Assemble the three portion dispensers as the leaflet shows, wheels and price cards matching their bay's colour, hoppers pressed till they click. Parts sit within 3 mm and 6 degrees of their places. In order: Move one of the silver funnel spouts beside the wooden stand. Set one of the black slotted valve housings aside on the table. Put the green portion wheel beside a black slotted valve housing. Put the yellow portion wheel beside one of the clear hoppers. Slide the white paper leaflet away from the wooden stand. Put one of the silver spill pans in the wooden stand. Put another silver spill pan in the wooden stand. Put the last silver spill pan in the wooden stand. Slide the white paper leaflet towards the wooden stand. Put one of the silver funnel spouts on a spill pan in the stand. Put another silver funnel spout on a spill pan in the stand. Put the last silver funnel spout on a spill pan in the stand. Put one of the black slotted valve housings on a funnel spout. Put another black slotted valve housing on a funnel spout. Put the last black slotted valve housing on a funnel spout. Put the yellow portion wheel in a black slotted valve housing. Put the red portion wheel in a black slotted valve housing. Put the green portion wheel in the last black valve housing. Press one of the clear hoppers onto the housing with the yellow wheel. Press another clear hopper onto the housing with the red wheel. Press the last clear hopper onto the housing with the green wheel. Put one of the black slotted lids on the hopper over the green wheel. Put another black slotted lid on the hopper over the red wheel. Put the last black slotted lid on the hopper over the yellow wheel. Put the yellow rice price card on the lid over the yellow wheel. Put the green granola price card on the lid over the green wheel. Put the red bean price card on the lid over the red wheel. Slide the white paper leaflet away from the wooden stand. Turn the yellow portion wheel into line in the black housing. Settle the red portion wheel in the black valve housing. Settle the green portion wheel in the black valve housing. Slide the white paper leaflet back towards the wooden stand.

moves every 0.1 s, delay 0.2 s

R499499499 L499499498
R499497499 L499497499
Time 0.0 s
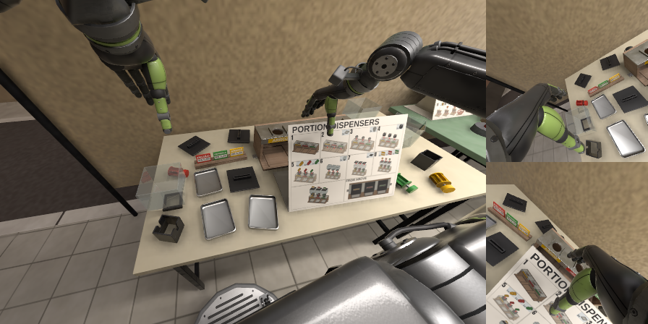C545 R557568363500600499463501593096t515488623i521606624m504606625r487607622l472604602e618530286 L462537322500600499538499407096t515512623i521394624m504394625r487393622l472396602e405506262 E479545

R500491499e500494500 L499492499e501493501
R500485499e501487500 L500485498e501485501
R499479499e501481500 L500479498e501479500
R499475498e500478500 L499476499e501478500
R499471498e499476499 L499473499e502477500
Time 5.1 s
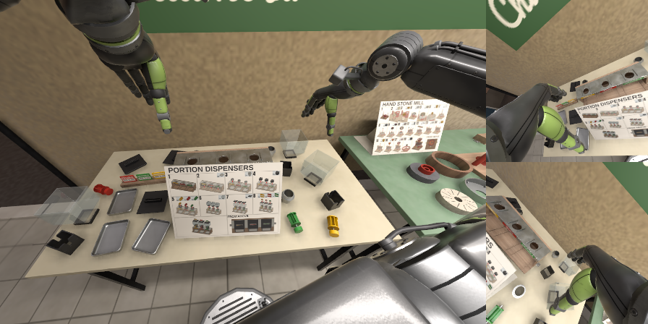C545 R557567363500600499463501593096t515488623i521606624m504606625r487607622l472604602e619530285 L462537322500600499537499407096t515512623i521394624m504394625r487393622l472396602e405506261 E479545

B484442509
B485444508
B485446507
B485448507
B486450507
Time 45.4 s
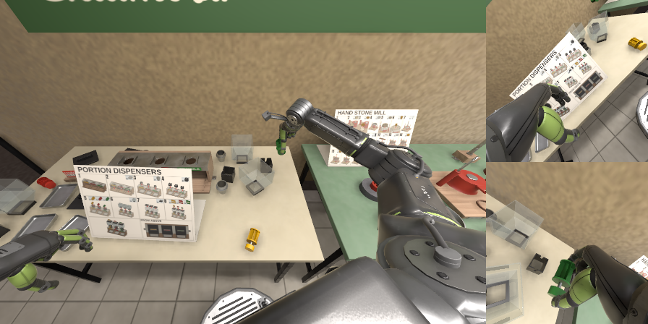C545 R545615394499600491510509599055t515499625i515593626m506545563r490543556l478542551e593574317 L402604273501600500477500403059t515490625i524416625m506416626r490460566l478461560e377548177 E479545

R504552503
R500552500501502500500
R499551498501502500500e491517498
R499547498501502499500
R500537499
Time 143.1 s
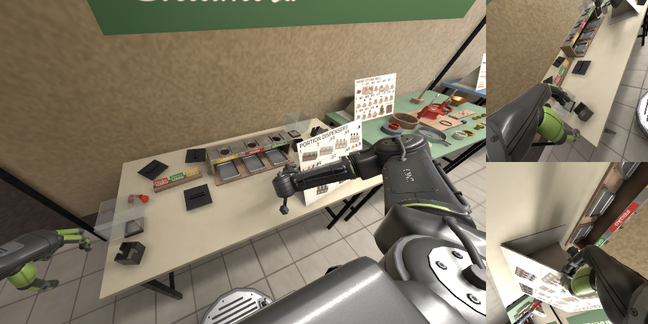C545 R564635364590526536456549575000t515539624i522551626m506552625r490542557l478541552e593564320 L402604273501600500477500403059t515490625i524416625m506416626r490460566l478461560e377548177 E479545

R471499484500501499500e474506513
R469499486e471509512
R467499487500502500500e468511511
R465499490500504500500e465512510
R463499493500505500500e462512509
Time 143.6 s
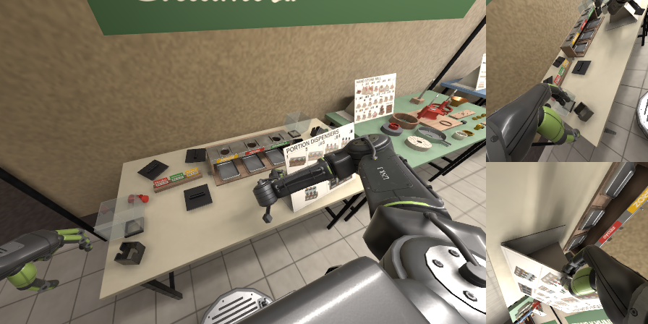C545 R548635356590525535457549576000t515539624i522551626m506552625r489542556l478541551e580568326 L403604273501600500477500403059t515490625i524416625m506416626r490460566l478461560e377548177 E479545

R463499494500504500500e462510507
R463499494500504500500
R464499494500504500500e461506504
R465499495500504500500e458498504
R465499495500503500500e456492503
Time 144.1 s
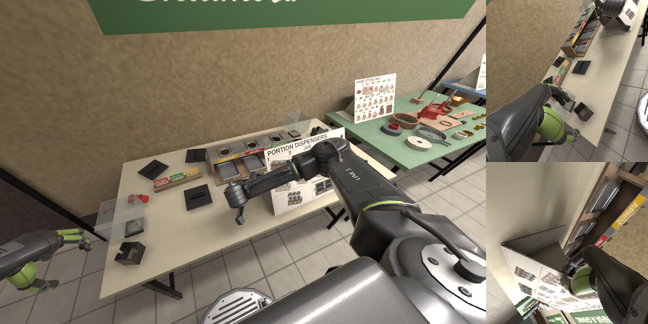C545 R528635352593525527464549579000t515539624i522551626m506552625r489542556l478541551e560574330 L403604273501600500477500403059t515490625i524416625m506416626r490460566l478461560e378548177 E479545

R467499495500503500500e457490501
R470499495500503500500e461488499
R472499496500502501500e463489497
R474499496500502501500e470494495
R476499496500502500500t501521491r500501499
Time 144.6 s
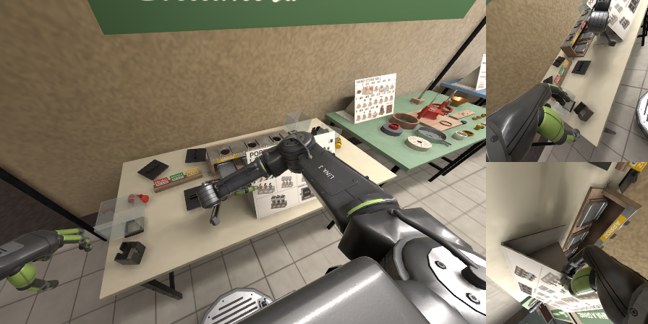C545 R510634349595524522469550581000t515539624i522551626m506552625r489542556l478541551e538570331 L403604273501600500477500403059t515490625i524416625m506416626r490460566l478461560e378548177 E479545

R480499497
R483499497500501500500
R487499497
R489499498500501501500
R493499498
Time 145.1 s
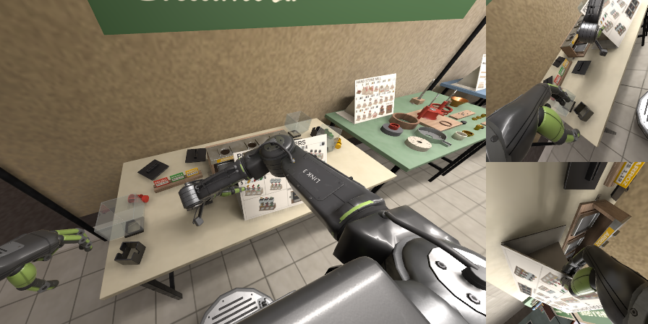C545 R498635347595525519471550582000t514539624i522551626m506552625r490543556l478541551e525570327 L403604273501600500477500403059t515490625i524416625m506416626r490460566l478461560e378548177 E479545

R497499499
R499499499
hold
hold
Rt501516494i499491496m500493496
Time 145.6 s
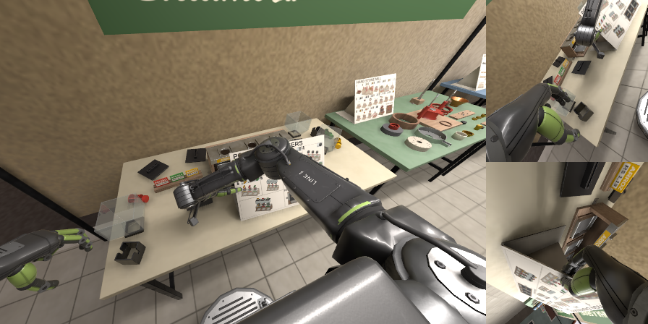C545 R495634347595525518471549582000t514539624i523551626m506552625r490543556l478541551e521571326 L403604273501600500477500403059t515490625i524416625m506416626r490460566l478461560e378548177 E479545

Rt500505498i500497499m500498499
Rt500499500i500501500m500501500
Rt500497500i499503500m500503500
Rt500495500i499505500m500505500
Rt500492500i500512499m500510500r500498504l500500503
Rt501494500i501509500m500508500r500499504l500499503
Rt501498500i501505500r500498507l501498506
Rr500500504
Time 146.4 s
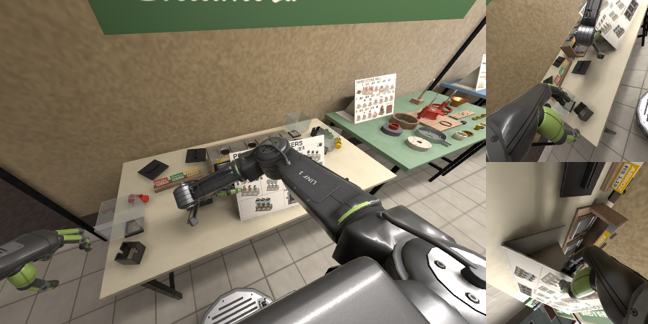C545 R495635347595525518471549582013t514532624i522560625m506560625r490542558l478541553e521571326 L403604273501600500477500403059t515490625i524416625m506416626r490460566l478461560e378548177 E479545

Ri501499500r500500504l500500503
Ri501500500r500500502l500500502
Rr500500502
hold
Rr500499501l501500501
Rr500499501
R502499500
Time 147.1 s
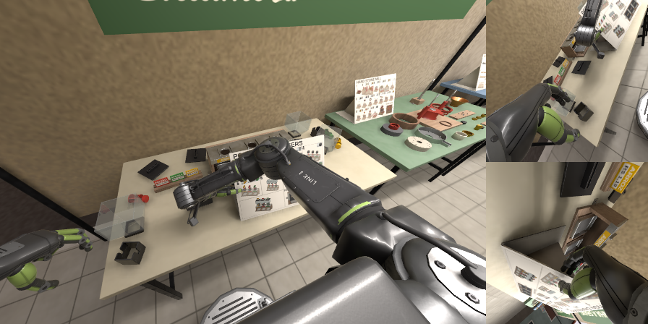C545 R495635347595525518471549582017t515531624i524563626m506563625r490541565l479539559e521571326 L403604273501600500477500403059t515490625i524416625m506416626r490460566l478461560e378548177 E479545

Rr500500501
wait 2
R492497498 L498499508
R483493496 L493500519
R477484495 L488500529
R476474495500500501500t500493500i500507500m500507500 L485500535500500501500
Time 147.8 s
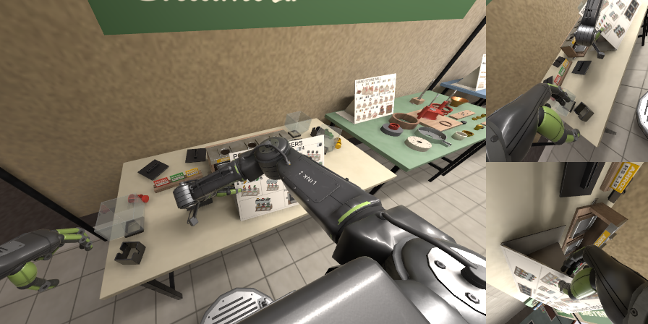C545 R493634347595525518471549582017t515531624i524563626m506563625r490540566l479540559e520571326 L402604275501600500477500403059t515490625i524416625m506416626r490460566l478461560e377549178 E479545

R483465494498498507500t500481500i500519500m500518500e498475504 L487499533
R494460493496497513500t500480500i500520500m500520500e512461512 L491498525
R499459492494496516500e519453513 L495497516
R499461491493496517500 L498498509
R499464491493496517500e523459507 L500499503
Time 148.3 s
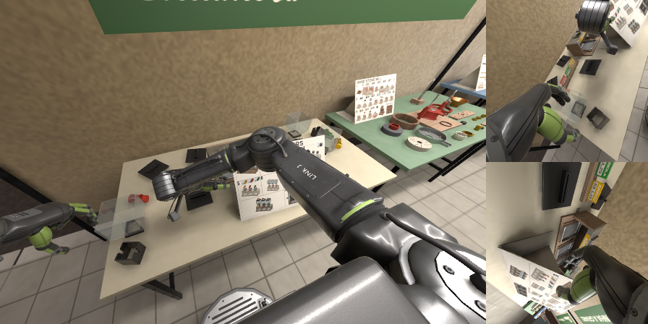C545 R483620344592535519464549580047t515516624i524579626m506578625r490540566l479540559e518560326 L396605291501600499477499403059t515490625i524416625m506416626r490460566l478461560e372555194 E479545

R500466492494496517500
R502466493494497517500 L500498499
R506470496493497517500e538492507
R511473500493496517500e544496506
R515476502493496517500
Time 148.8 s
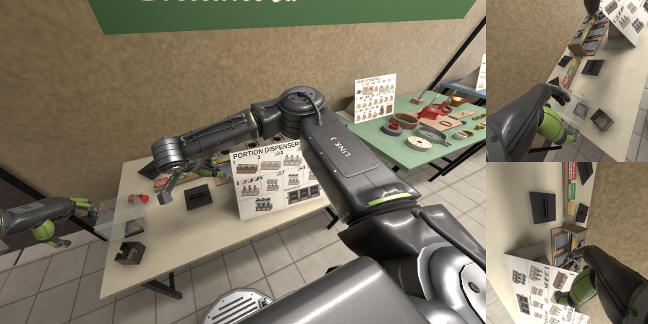C545 R482602340574564520443543570059t515510624i524584626m506584625r490540566l479540559e533541331 L394604293501600500477500403059t515490625i524416625m506416626r490460566l478461560e371556196 E479545

R519478502493496517500
R522480503494496517500
R526483506494496517500
R530487508493496517500
R533489510493496516500
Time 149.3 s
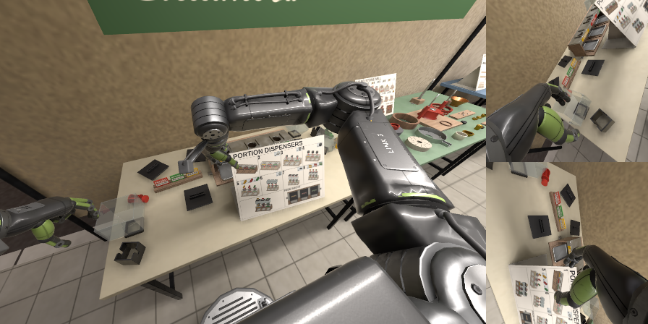C545 R488590340547587515426530560059t515510624i524584626m506584625r490540566l479540559e560540332 L394604293501600500477500403059t515490625i524416625m506416626r490460566l478461560e371556196 E479545

R535490511494496516500
R534491511494496516500
R532492510494496516500
R526493508495497513500
R519495506496498509500
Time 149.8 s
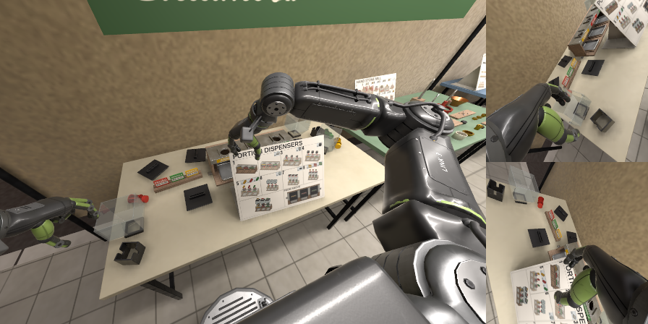C545 R504585346517598506415512551059t515510624i524584626m506584625r490540566l479540559e591547321 L393604293501600500477500403059t515490625i524416625m506416626r490460566l478461560e370556196 E479545

R511497504498499506500
R507498502499499503500
R503498500499499501500
hold
hold
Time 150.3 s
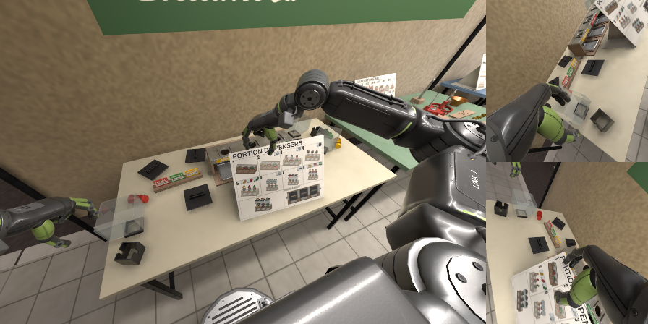C545 R512583349501600500412501547059t515510624i524584626m506584625r490540566l479540559e603551313 L393604293501600500477500403059t515490625i524416625m506416626r490460566l478461560e370556196 E479545

hold
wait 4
B501498500
B503492500
R501500499 B507484500
B511475500
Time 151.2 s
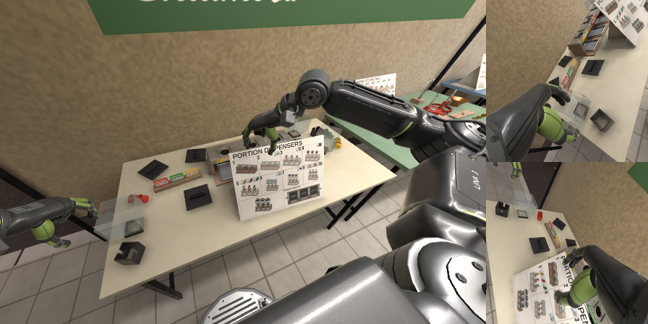C545 R512582349501600500411501547059t515510624i524584626m506584625r490540566l479540559e603551313 L394604293501600500477500403059t515490625i524416625m506416626r490460566l478461560e371556196 E479545

B515467500
B518460500
B521453500
B523448499
B525444499
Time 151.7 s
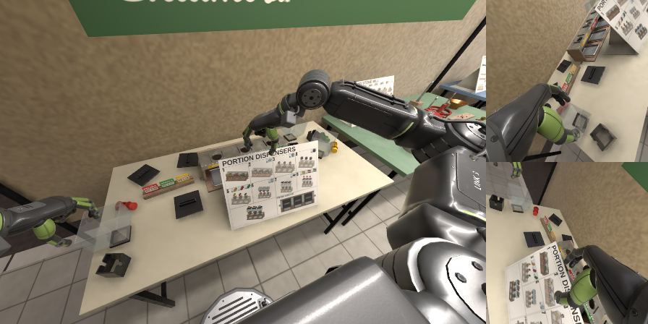C545 R513583349501600500412501547059t515510624i524584626m506584625r490540566l479540559e604551313 L394604294501600500477500403059t515490625i524416625m506416626r490460566l478461560e371556197 E479545

B526442500
B528439500
B528438500
B528438500
B527439499
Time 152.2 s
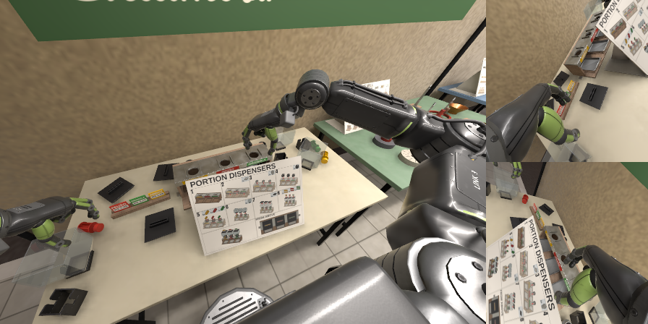C545 R512583349501600500411501547059t515510624i524584626m506584625r490540566l479540559e603551313 L394604294501600500477500403059t515490625i524416625m506416626r490460566l478461560e371556197 E479545

B525443499
B524446500
B522451500
B519458500
B516465500
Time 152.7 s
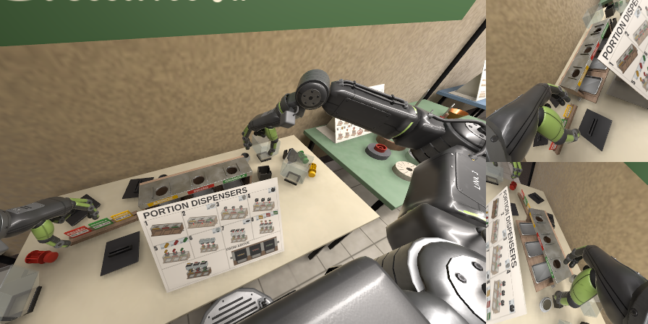C545 R512583349500600500411501547059t515510624i524584626m506584625r490540566l479540559e603551312 L393604293500600500477500403059t515490625i524416625m506416626r490460566l478461560e370556196 E479545

B513472500
B509479500
B505488500
hold
hold
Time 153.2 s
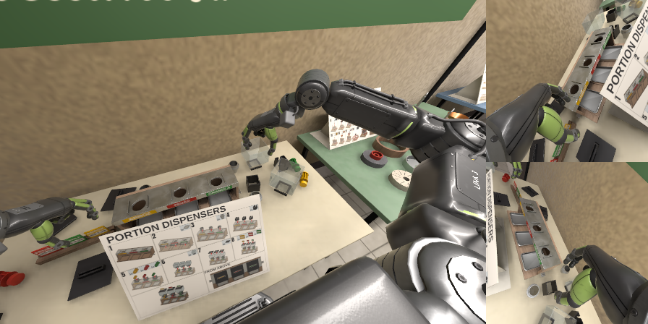C545 R512583348500600500411501547059t515510624i524584626m506584625r490540566l479540559e602550312 L393604293500600499477500403059t515490625i524416625m506416626r490460566l478461560e370555195 E479545

hold
hold
hold
hold
hold
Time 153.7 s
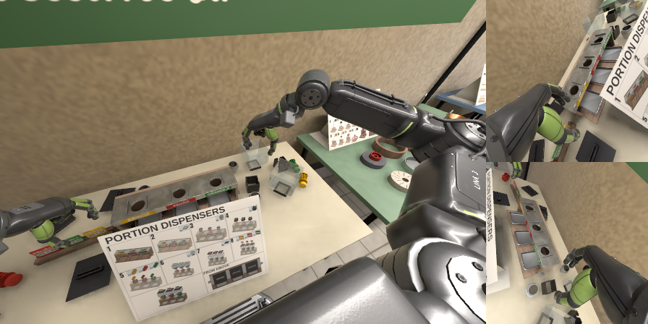C545 R512582349501600500411501546059t515510624i524584626m506584625r490540566l479540559e604551313 L394604293501600500477500403059t515490625i524416625m506416626r490460566l478461560e371556197 E479545

hold
hold
hold
R501508501
R502519503
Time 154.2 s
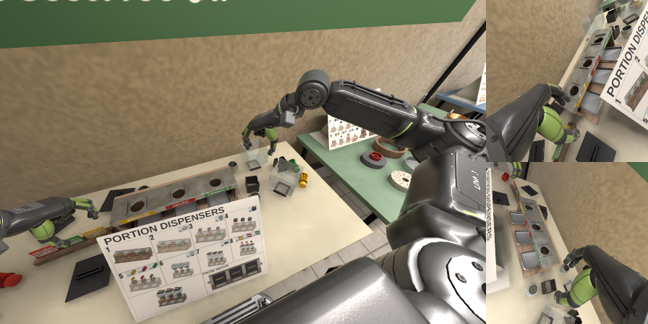C545 R512583349501600500411501547059t515510624i524584626m506584625r490540566l479540559e603551313 L393604293501600500477500403059t515490625i524416625m506416626r490460566l478461560e370556196 E479545

R503533504
R503542504
R502548501
R501552499
R500553499
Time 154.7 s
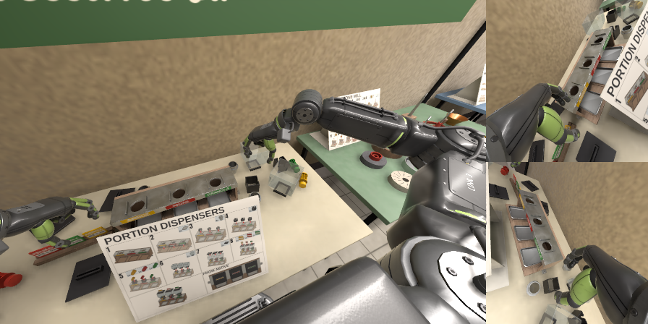C545 R513596351501600500411501546059t515510624i524584626m506584625r490540566l479540559e604555312 L393604293501600500477500403059t515490625i524416625m506416626r490460566l478461560e370556196 E479545

R500553499e497514501
R500552499e496513502
R499548498
R500538498
R500528499
